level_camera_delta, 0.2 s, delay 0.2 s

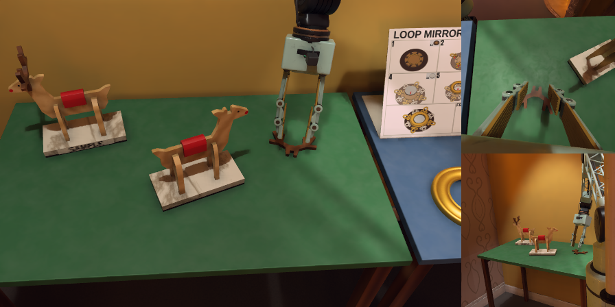R 178 777 804, -9 90 -42, -98 -1 20, 59. Camera 856, 1 73 68, 100 -1 0

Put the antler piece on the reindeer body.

R500505498500499499500
